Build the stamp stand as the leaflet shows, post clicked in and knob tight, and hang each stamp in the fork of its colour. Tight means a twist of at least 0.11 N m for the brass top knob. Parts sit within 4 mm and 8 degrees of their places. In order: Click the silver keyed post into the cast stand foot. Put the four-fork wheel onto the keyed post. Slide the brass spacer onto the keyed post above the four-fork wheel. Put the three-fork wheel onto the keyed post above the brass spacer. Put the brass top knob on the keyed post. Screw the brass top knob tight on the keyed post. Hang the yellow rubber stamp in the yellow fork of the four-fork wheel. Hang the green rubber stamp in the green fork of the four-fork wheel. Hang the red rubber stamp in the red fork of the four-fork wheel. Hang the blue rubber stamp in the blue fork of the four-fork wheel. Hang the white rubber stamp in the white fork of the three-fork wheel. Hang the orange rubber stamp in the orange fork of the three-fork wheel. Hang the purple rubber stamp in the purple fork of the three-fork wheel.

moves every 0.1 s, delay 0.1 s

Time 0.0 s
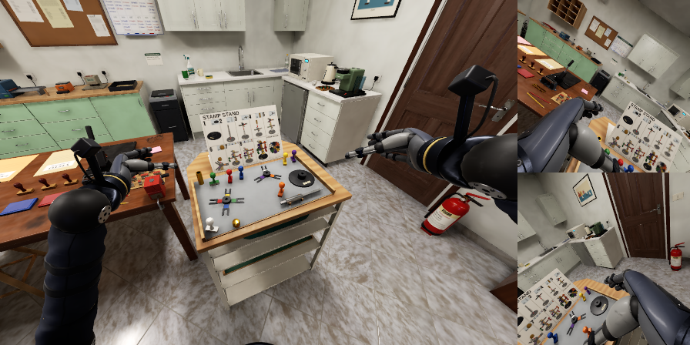C539 R562552338443552563575502566096t515488623i521606624m504606625r487607622l472604602e632571265 L431569351552532579583504444096t515512623i521394624m504394625r487393622l472396602e404622259 E496539

hold
R500498500 L500498500
R500493500e500493500 L500493500e500493500
R500487500e500486499 L500487500e500486499
R500481500e500480499 L500481500e500481499
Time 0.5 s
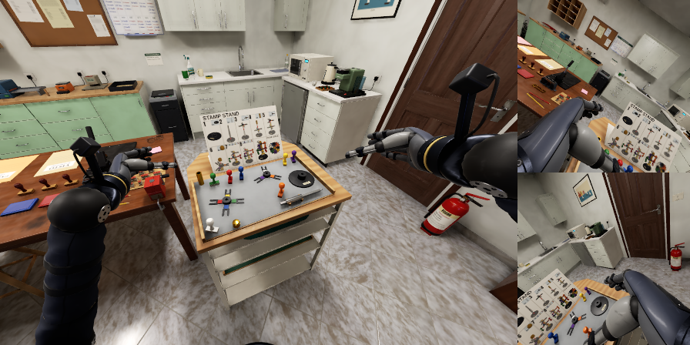C539 R562552338443552563575502566096t515488623i521606624m504606625r487607622l472604602e632572265 L431569351552532579583504444096t515512623i521394624m504394625r487393622l472396602e404623259 E496539

R500476499e499479503 L500476499e500478503
R500474499e498479504 L500474499e500477505
R500477500e499479503 L500477500e500478502
R500478501e499479502 L500478501e500478501
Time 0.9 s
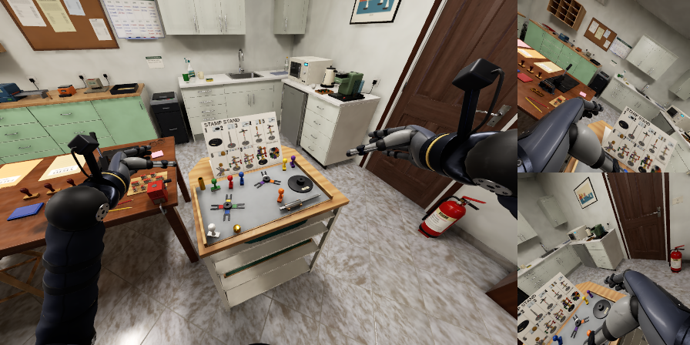C539 R562550337443552564575502566096t515488623i521606624m504606625r487607622l472604602e632571266 L431568351552532579583504444096t515512623i521394624m504394625r487393622l472396602e404622260 E496539

R500478500e500478500 L500478500e500478500
R500479499e500478499 L500479499e500479499
R499479499e500479500 L500479499e500479499
R500479500e500478500 L500479500e500479499
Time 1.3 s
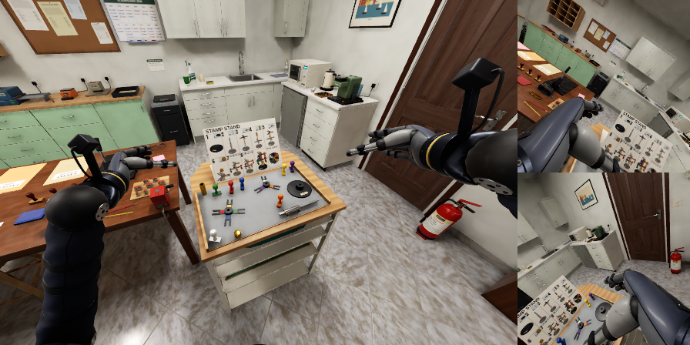C539 R562550337443552563575502566096t515488623i521606624m504606625r487607622l472604602e632572266 L431568351552532579583504444096t515512623i521394624m504394625r487393622l472396602e404623261 E496539

R500479501e500478500 L500479500e500478500
R500479500e500479500 L500479500e500479500
R500479500e500479500 L500479500e500479500
R500479500e500479500 L500479500e500479500
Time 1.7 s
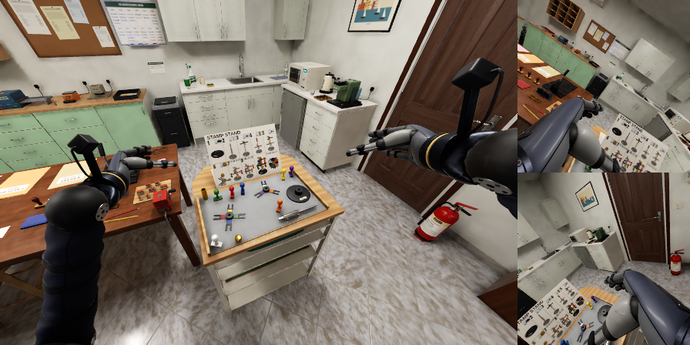C539 R562550338443552563575502566096t515488623i521606624m504606625r487607622l472604602e632572266 L431567351552532579583504444096t515512623i521394624m504394625r487393622l472396602e404623260 E496539

R500480500e500479499 L500480500e500480499
R500484499e502479496 L500484500e501482495
R500490499e502484494 L500490500e501487494
Re501494497
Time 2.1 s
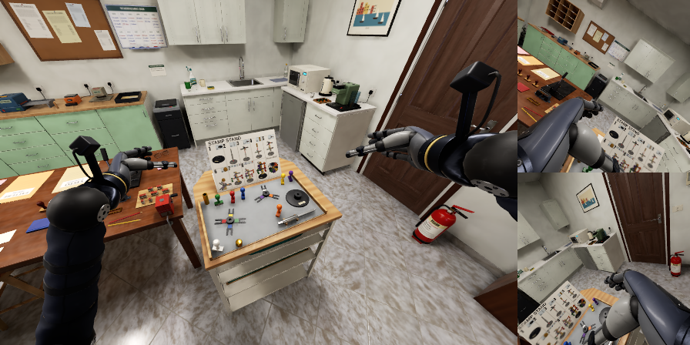C539 R562552337443553563575502566096t515488623i521606624m504606625r487607622l472604602e632572265 L431569351552532579583504444096t515512623i521394624m504394625r487393622l472396602e404623260 E496539

R500499500
hold
hold
hold
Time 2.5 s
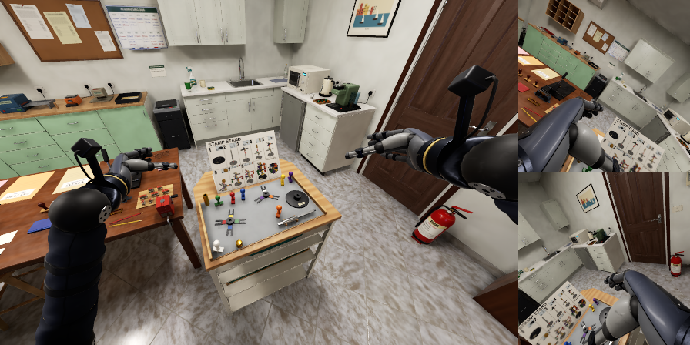C539 R562552338443552563575502566096t515488623i521606624m504606625r487607622l472604602e632571265 L431569351552532579583504444096t515512623i521394624m504394625r487393622l472396602e404622259 E496539

B500500499
B500500493
B500500482
B500500470
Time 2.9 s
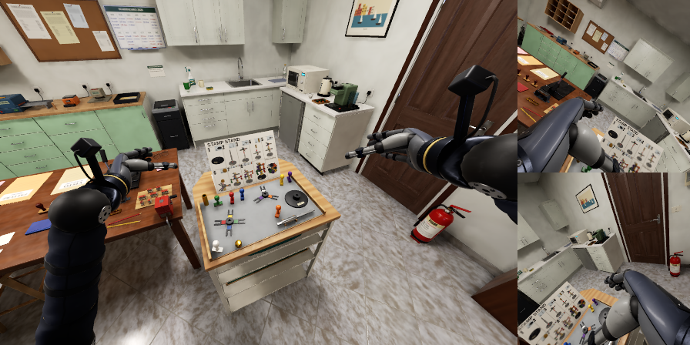C539 R562552338443552563575502566096t515488623i521606624m504606625r487607622l472604602e632571265 L431569351552532579583504444096t515512623i521394624m504394625r487393622l472396602e405622259 E496539

R502500500 B500500460
L502499500 B500500450
R502499499 L502499500 B500500441
B500500434
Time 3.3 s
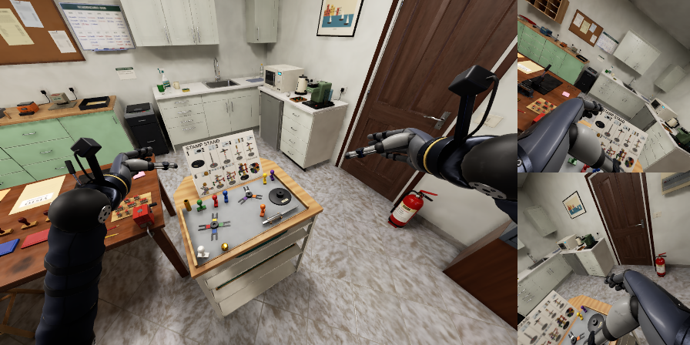C539 R562552338443553563575502566096t515488623i521606624m504606625r487607622l472604602e631571268 L431569351552532579583504444096t515512623i521394624m504394625r487393622l472396602e404622257 E496539

L501500500 B500500429
B500500424
R501500499 B500500421
B500500419
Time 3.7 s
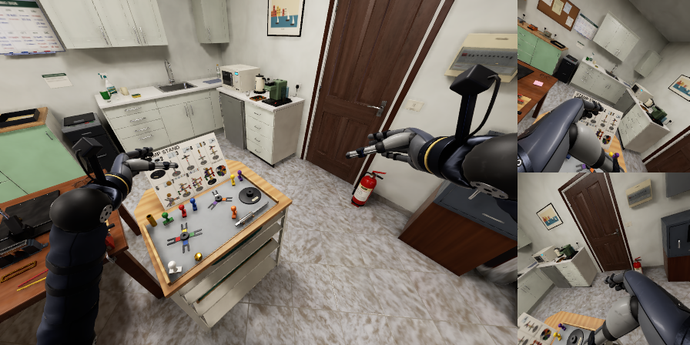C539 R562552337443552563575502566096t515488623i521606624m504606625r487607622l472604602e631571268 L431569351552532579583504444096t515512623i521394624m504394625r487393622l472396602e404622256 E496539

B500500419
B500500421
B500500425
B500500431
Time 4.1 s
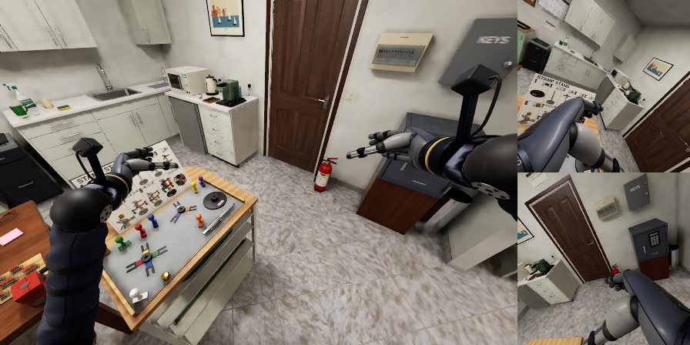C539 R562552337443552563575502566096t515488623i521606624m504606625r487607622l472604602e632571264 L431569351552532579583504444096t515512623i521394624m504394625r487393622l472396602e404622259 E496539

B500500437
R499500500 B500500445
B500500454
B500500464
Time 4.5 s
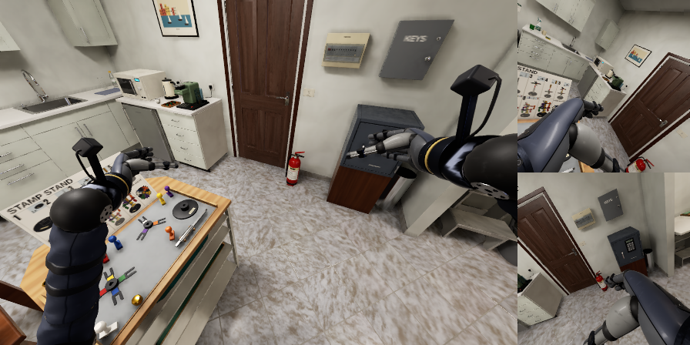C539 R562552337443552563575502566096t515488623i521606624m504606625r487607622l472604602e632571264 L431569351552532579583504444096t515512623i521394624m504394625r487393622l472396602e405622259 E496539

R498499500 L498500499 B500500475
B500500486
R498500501 L497500499 B502500496
R498500501 L498500500 B507500500
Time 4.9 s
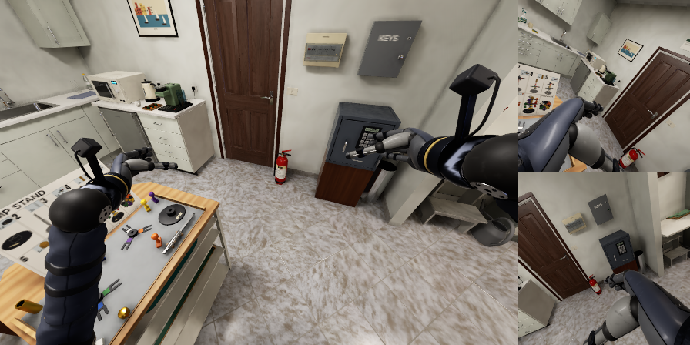C539 R562552337443552563575502566096t515488623i521606624m504606625r487607622l472604602e632571265 L431569351552532579583504444096t515512623i521394624m504394625r487393622l472396602e404622259 E496539

B515500501
B524500500
B532500500
B540500501
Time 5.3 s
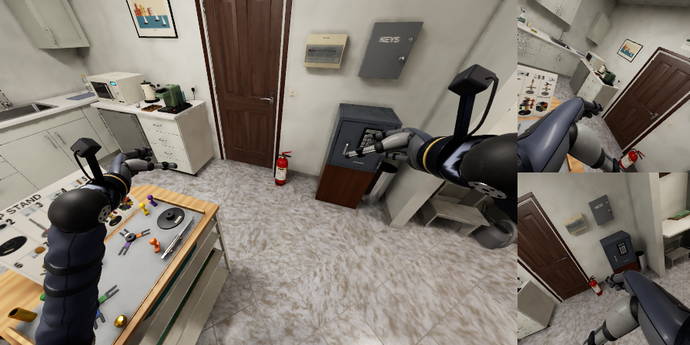C539 R562552338443552564575502566096t515488623i521606624m504606625r487607622l472604602e632571265 L431569351552532579583504444096t515512623i521394624m504394625r487393622l472396602e405622258 E496539

B548500501
B554500500
B559500500
B563500500
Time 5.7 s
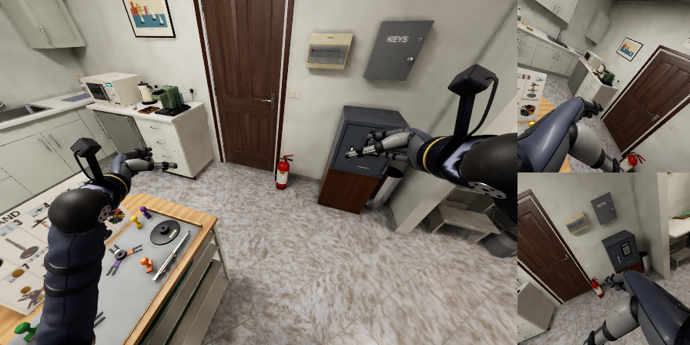C539 R562552338443552564575502566096t515488623i521606624m504606625r487607622l472604602e632571266 L431569351552532579583504444096t515512623i521394624m504394625r487393622l472396602e404622260 E496539

B567500500
B570500500
B572500501
B572500501
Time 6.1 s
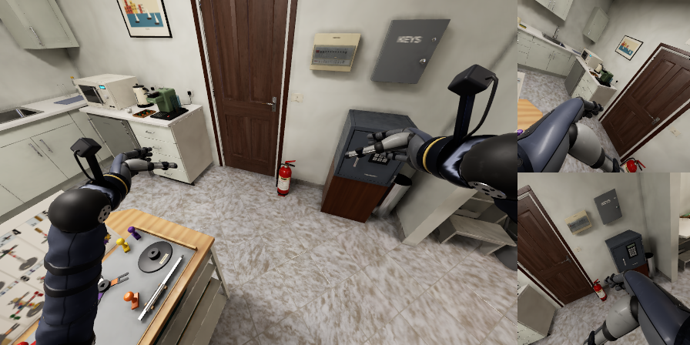C539 R562552338443552563575502566096t515488623i521606624m504606625r487607622l472604602e632571262 L431569351552532579583504444096t515512623i521394624m504394625r487393622l472396602e405622255 E496539

B571500500
B569500500
B567500500
B563500500
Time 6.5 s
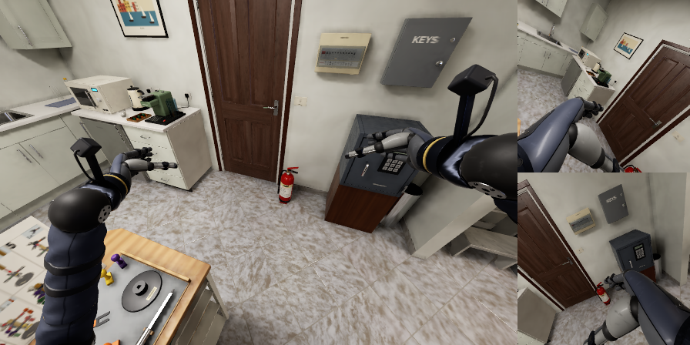C539 R562552338443553563575502566096t515488623i521606624m504606625r487607622l472604602e632571261 L431569351552532579583504444096t515512623i521394624m504394625r487393622l472396602e405622255 E496539

B558500500
B552500501
B546500501
B538500500
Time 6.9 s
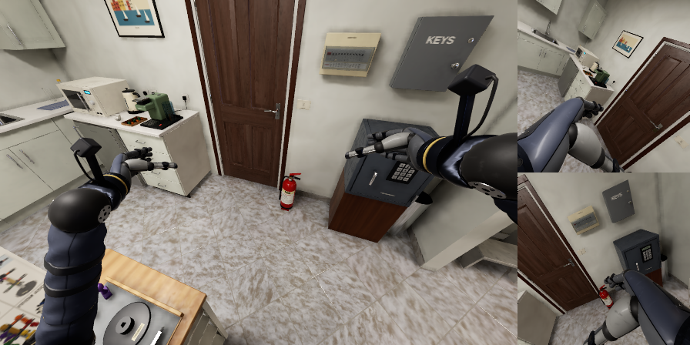C539 R562552338443553563575502566096t515488623i521606624m504606625r487607622l472604602e632571262 L431569351552532579583504444096t515512623i521394624m504394625r487393622l472396602e405622256 E496539

B530500500
B522500500
B514500500
hold
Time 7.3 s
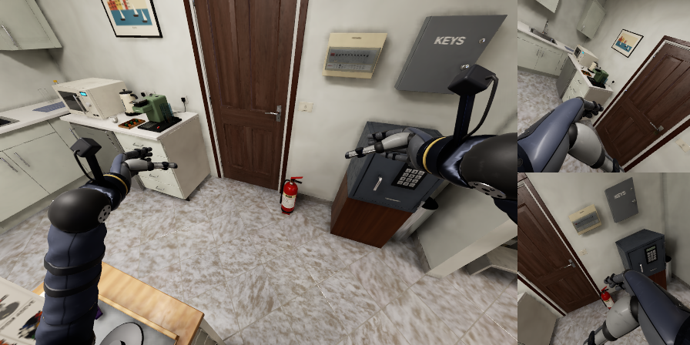C539 R562552338443553563575502566096t515488623i521606624m504606625r487607622l472604602e632571264 L431569351552532579583504444096t515512623i521394624m504394625r487393622l472396602e404622257 E496539

B500500505
B499500513
B500500522
L498501500 B500500530
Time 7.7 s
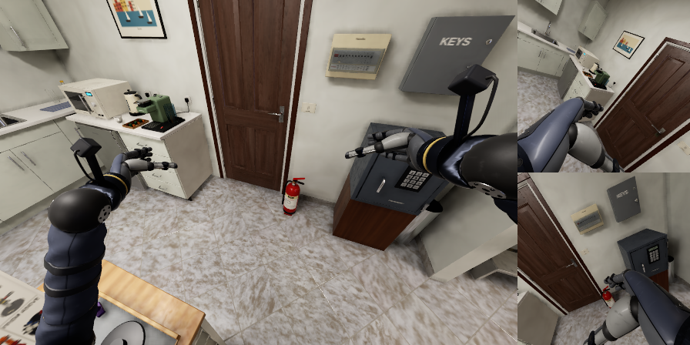C539 R562552338443552563575502566096t515488623i521606624m504606625r487607622l472604602e632571266 L431569351552532579583504444096t515512623i521394624m504394625r487393622l472396602e404622259 E496539

R498501503 B500500539
B500500547
B500500553
L499499498 B500500559
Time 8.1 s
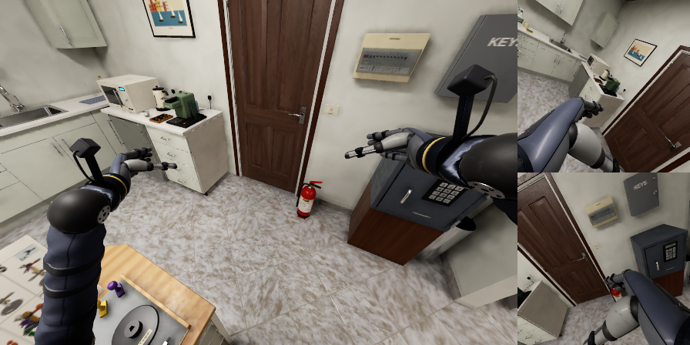C539 R562552338443552563575502566096t515488623i521606624m504606625r487607622l472604602e633571262 L431569350552532579583504444096t515512623i521394624m504394625r487393622l472396602e405622260 E496539

R499499499 B500500566
L499500500 B500500571
B500500575
B500500578
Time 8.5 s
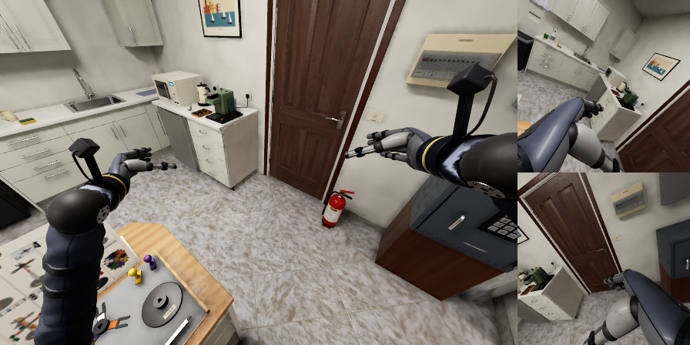C539 R561552338443552563575502566096t515488623i521606624m504606625r487607622l472604602e632571266 L430569350552532579583504444096t515512623i521394624m504394625r487393622l472396602e404622259 E496539

B500500581
R499500499 B500500583
B500500584
B500500584
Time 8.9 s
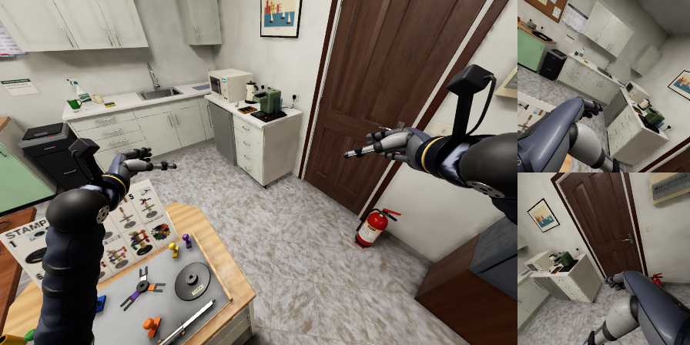C539 R561552338443552563575502566096t515488623i521606624m504606625r487607622l472604602e633572262 L430569350552532579583504444096t515512623i521394624m504394625r487393622l472396602e405622262 E496539

B500500583
B500500581
B500500578
B500500574
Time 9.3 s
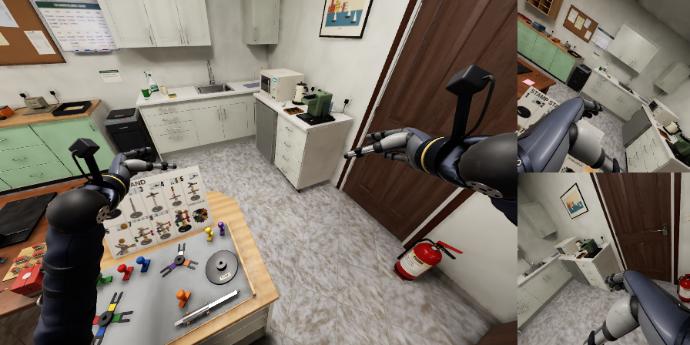C539 R561552338443553563575502566096t515488623i521606624m504606625r487607622l472604602e632572266 L430569350552532579583504444096t515512623i521394624m504394625r487393622l472396602e404622258 E496539

B500500570
B500500564
B500500558
R501499499 B500500551
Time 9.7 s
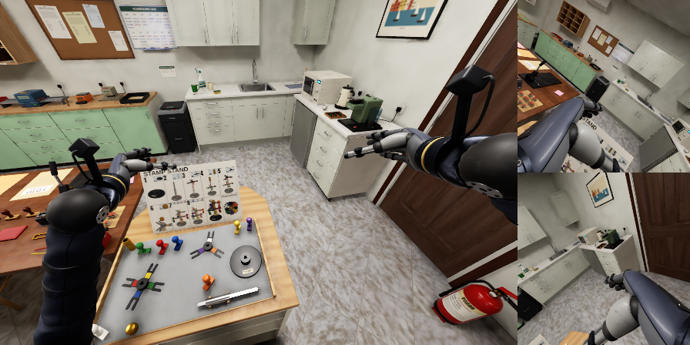C539 R561552338443553563575502566096t515488623i521606624m504606625r487607622l472604602e632572266 L430569350552532579583504444096t515512623i521394624m504394625r487393622l472396602e404622259 E496539

B500500544
L501500500 B500500536
R501500500 B500500528
B500500520
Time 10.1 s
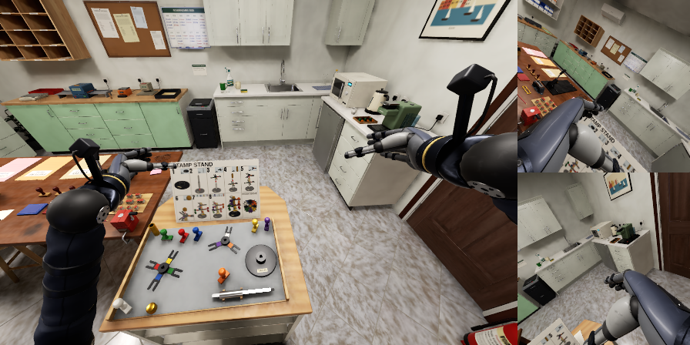C539 R561552338443553563575502566096t515488623i521606624m504606625r487607622l472604602e632571266 L431569350552532579583504444096t515512623i521394624m504394625r487393622l472396602e404622259 E496539

R502500500 L502499500 B500500511
R502500499
hold
L501500500
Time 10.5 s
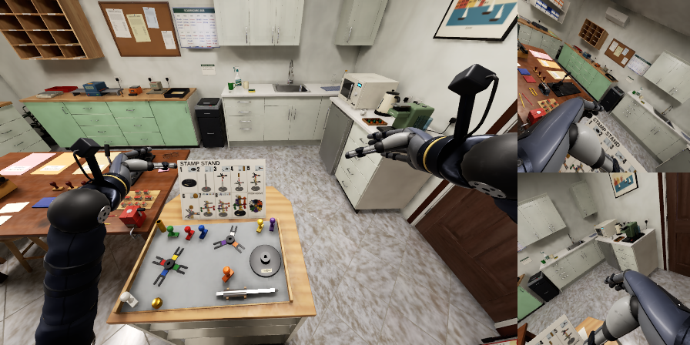C539 R562552338443553563575502566096t515488623i521606624m504606625r487607622l472604602e632571265 L431569351552532579583504444096t515512623i521394624m504394625r487393622l472396602e405622259 E496539

hold
hold
hold
hold
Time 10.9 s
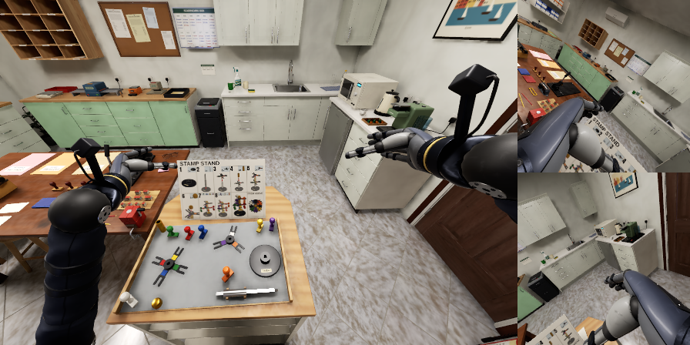C539 R562552338443552563575502566096t515488623i521606624m504606625r487607622l472604602e632571265 L431569351552532579583504444096t515512623i521394624m504394625r487393622l472396602e404622259 E496539

E501501
E510516
E526541
E541564
E545569
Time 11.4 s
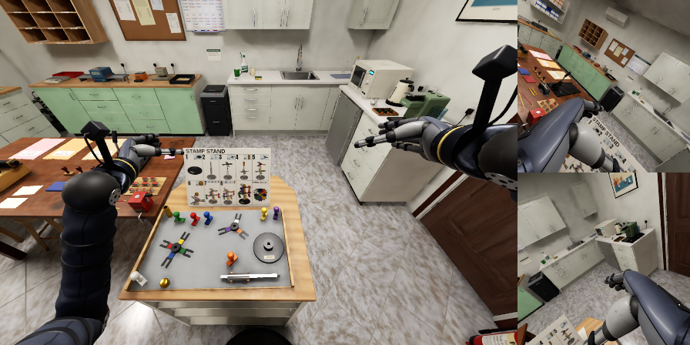C542 R566551336446552565578502563096t515488623i521606624m504606625r487607622l472604602e633570261 L435568354555532577581504441096t515512623i521394624m504394625r487393622l472396602e406621263 E498543

E534552
hold
hold
hold
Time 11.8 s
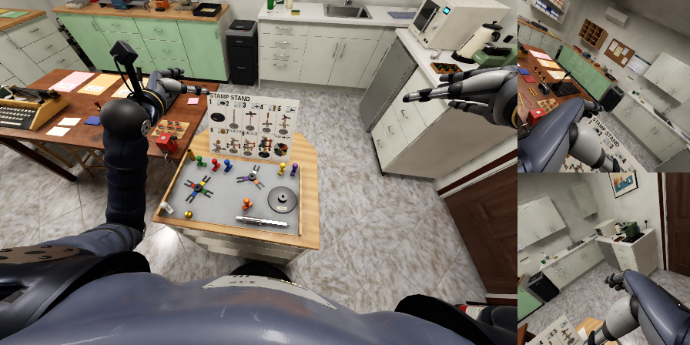C557 R582546327457552573587502550096t515488623i521606624m504606625r487607622l472604602e637565242 L456563366567532567570504429096t515512623i521394624m504394625r487393622l472396602e412616281 E508557

hold
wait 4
Li501500500m501500500r500516501l500505502
Li502500500r500543492l502529507
Lm502500500r502562465l506558491
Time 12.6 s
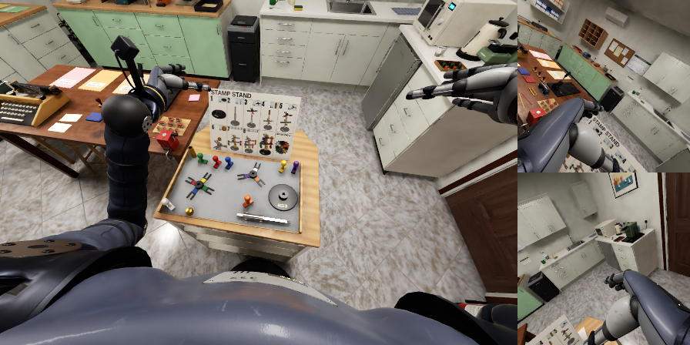C557 R582546327457552574587502549096t515488623i521606624m504606625r487607622l472604602e637565242 L457563366567532567570504428096t515512623i521394624m504394625r487397622l472397603e413616282 E508557

Li502500500r503548448l507559463
Ll505533455
Lr501504480l501507467
Ll500500489
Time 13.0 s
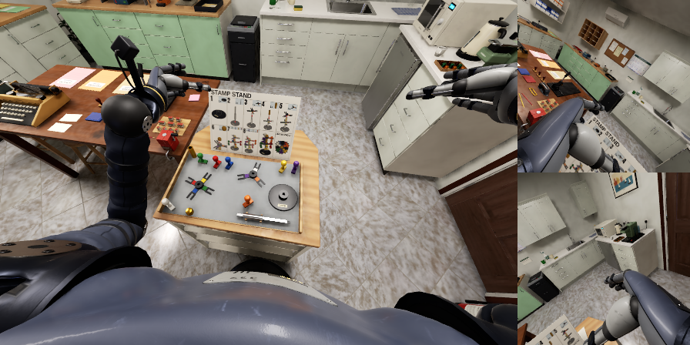C557 R582546327457552574587502549096t515488623i521606624m504606625r487607622l472604602e637565242 L457563366567532567570504428096t515512623i524395624m506394625r490460574l479462574e413616282 E508557

Lt500498501i500504501m500502500r500500495l500500495
R504504498499498500500 L501503498499501501500t500489501i500514501m500511500
R507508495498496499500 L503507495497502503500t500489501i500514501m500512500
R509509492498495498500e504491465 L504509493496503504500t500486501i500511500m500512500
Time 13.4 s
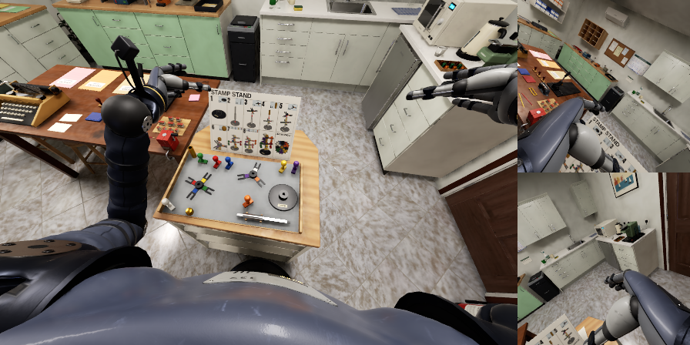C557 R583546326456553573586502550096t515488623i521606624m504606625r487607622l472604602e637564239 L457564366567533566569504428095t515509624i524400626m506397625r490460567l478461560e412616281 E508557

R508510491498493498500e499510475 L505510492496503505500t500488500i500510500m500512500
R510514491497491497500 L506513491495504506500t500488500i500511500m500512500
R513518491496491497500 L507516491494505507500t500488500i500511500m500512500
R515522491496490497500 L508518491493505508500t500497500i500500499m500501500
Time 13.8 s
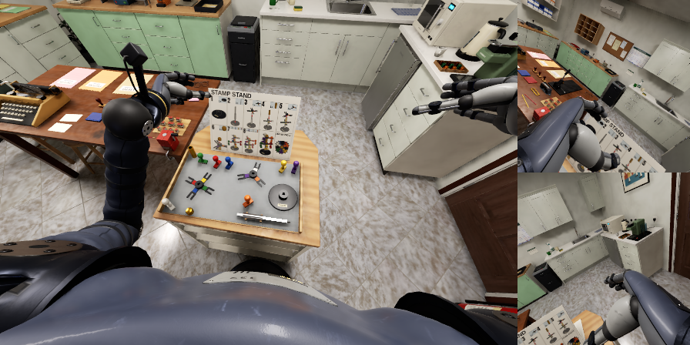C557 R586551323451557566581501559096t515488623i521606624m504606625r487607622l472604602e637569229 L459568363568542561565504424062t515492625i524416626m506414625r490460566l478461560e410616281 E508557

R511533490496488496500 L510521488492506510500t501485498i499506499m500507498r500499498l501499498
R507545489496487495500 L512525483490508512500t500497500i500503500m500505500r500499500l501500500
R501551491496488495500 L512528481490509513500t500497500m500505500
R495553494497490496500 L512529482490509514500t500495500i500503500m500502500
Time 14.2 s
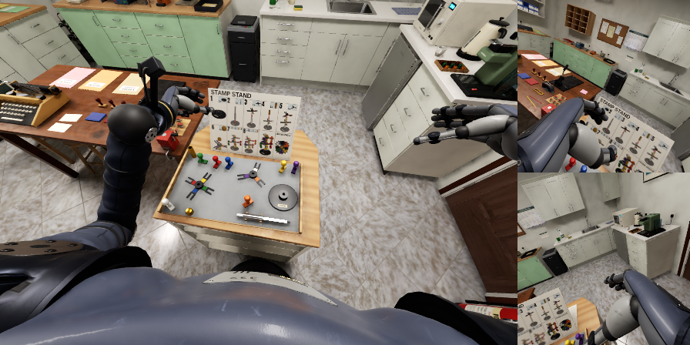C557 R591565318444563554570501572096t515488623i521606624m504606625r487607622l472604602e627592222 L463578356566558549558503418042t516480624i523423625m506422624r490460565l479461559e406614279 E508557

R491553497498491496500 L513529483491508514500t500501500i500501500m500501500
R489553499498492496500 L513529484491508515500e494494504
R488553500498493497500 L514529483492509515500i500499500e495494505
R487553500498493497500e482511479 L514528483492509515500
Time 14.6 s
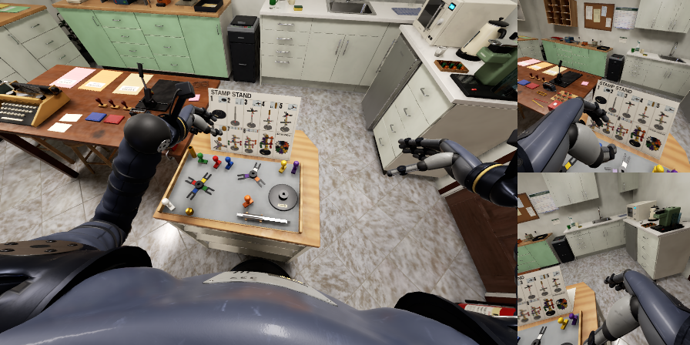C557 R588588316441568543559500581096t515488623i521606624m504606625r487607622l472604602e615605212 L469592348556576532546503411041t515481624i524425625m506424625r490459566l479461560e404612279 E508557

R487553500498493497500 L514528482493508515500
R488552500498493497500 L514529483493508515500
R488548500498494497500 L515529482494509515500
R490541500499495497500 L515529482494509516500
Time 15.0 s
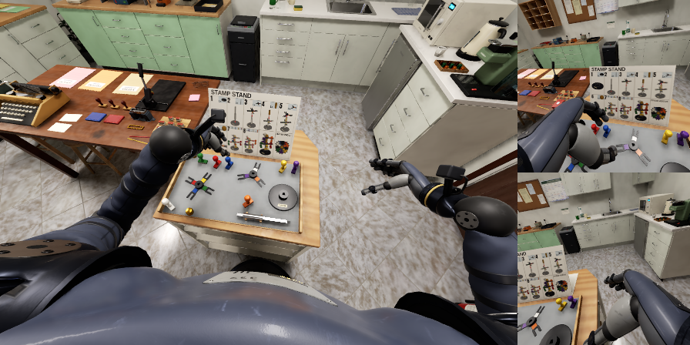C557 R583608316440571536551500586096t515488623i521606624m504606625r487607622l472604602e608609204 L473603341543588519536503407043t515483624i524424625m506424625r490459566l479461560e405612282 E508557

R492531500499496498500 L514530482495509516500
R495521500 L515530483496508516500
R498511500500499499500 L515530482496508516500
L515530481496509516500
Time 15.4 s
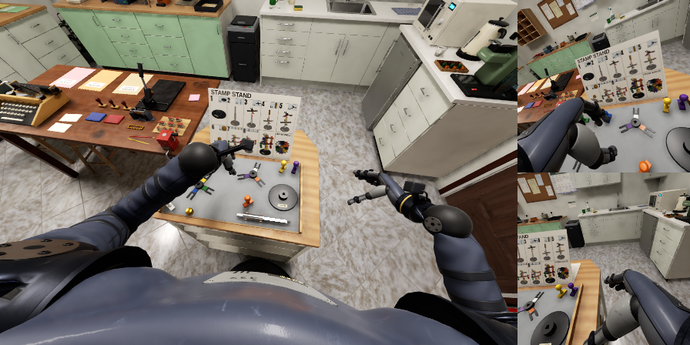C557 R579625316440574530545500589096t515488623i521606624m504606625r487607622l472604602e604611202 L479618332519598507522503402043t515483624i524424625m506424625r490459566l479461560e409613284 E508557

L515530481497509516500
L515530481498508516500e517504506
L515530481498508517500
L515531482499508517500e524512495
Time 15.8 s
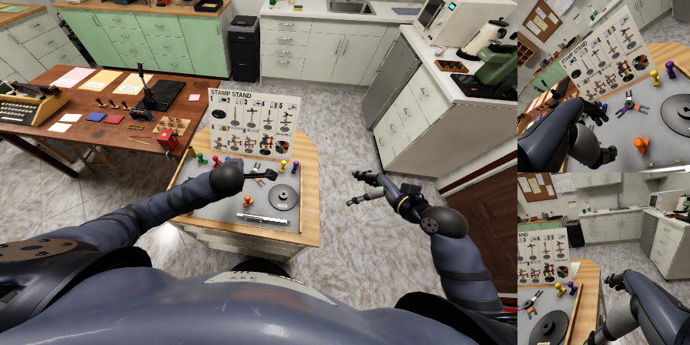C557 R579626316440574530544500590096t515488623i521606624m504606625r487607622l472604602e604611201 L485631324496600502509502400043t515483624i524424625m506424625r490459566l479461560e416615286 E508557

L516531481499509516500e529523476
L515531479499509516500e529524470
L515531479500508516500e525517477
L514532481501508516500e522511483
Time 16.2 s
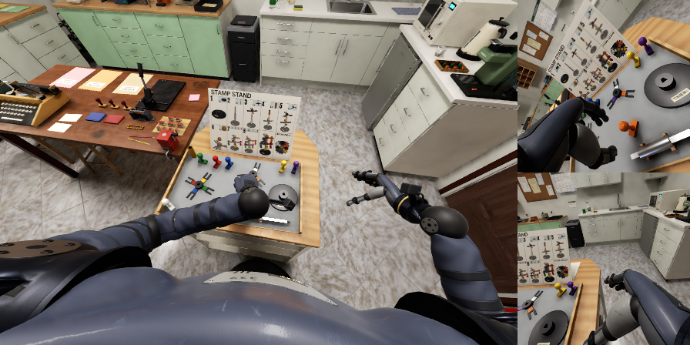C557 R579626316440575530544500590096t515488623i521606624m504606625r487607622l472604602e604611201 L490644316471596502496501400043t515483624i524424625m506424625r490459566l479461560e427623279 E508557

R499500500 L513532483502507514500e518511479
L510532486502506511500e514509480
L506527491501504507500
L502520497
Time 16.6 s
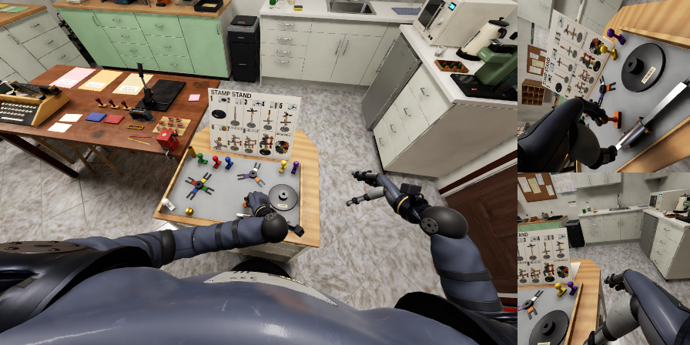C557 R579626316440574530544500590096t515488623i521606624m504606625r487607622l472604602e604611201 L495656309454589507486501401043t515483624i524424625m506424625r490459566l479461560e435628271 E508557

L500511500
hold
hold
hold
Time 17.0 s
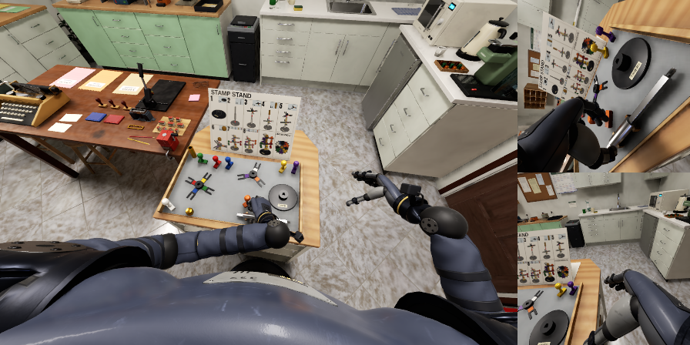C557 R579626316440574530544500590096t515488623i521606624m504606625r487607622l472604602e604611201 L496663308450586509484501401043t515483624i524424625m506424625r490459566l479461560e436628269 E508557

L500503499503500499500
L500507498506499498500e498503488
L500512498507499499500e499505482
L500515498506499499500t500496500i500504500m500504500e499504485
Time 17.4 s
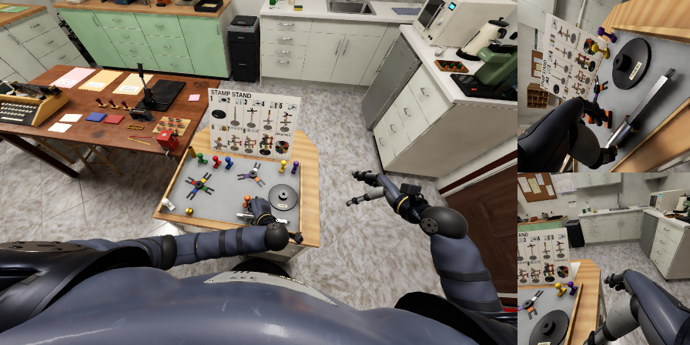C557 R579626316440574530544500590096t515488623i521606624m504606625r487607622l472604602e604611201 L495664308451587511484504401043t515483624i524424625m506424625r490459566l479461560e435629267 E508557

L500516499504500499500t500495500
L500515500i500504500m500504500
L499509500t500496500i500504500m500504500
Lt500496500i500504500m500504500
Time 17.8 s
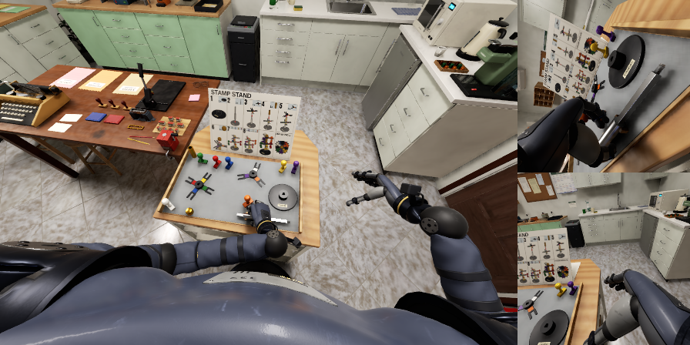C557 R579626316440574530544500590096t515488623i521606624m504606625r487607622l472604602e604611201 L496671307452586517485511402035t515479624i524428625m506428625r490459566l479461560e435630263 E508557

L500500500i500504500m500504500
Lt499496500i500504500m500504500
Lt499496500i500504500m500504500
Lt500496500i500504500m500504500
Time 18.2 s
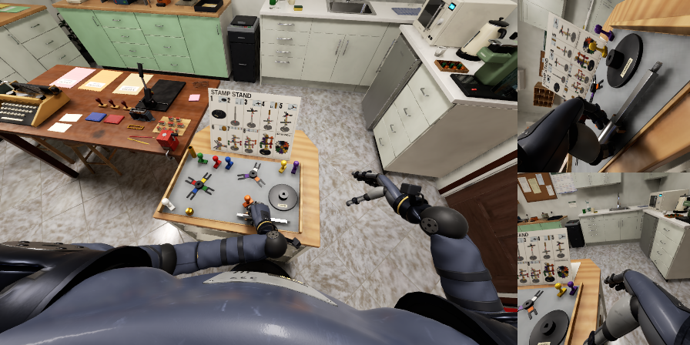C557 R579626316440574530544500590096t515488623i521606624m504606625r487607622l472604602e604611201 L496672307452586517485511402027t515475624i524433625m506433625r490459566l479461560e435630263 E508557

Lt500496500i500505500m500504500
Lt500496500i500505500m500504500
Lt500498500i501500500m500504500
Lt500495499i500503499m500502499
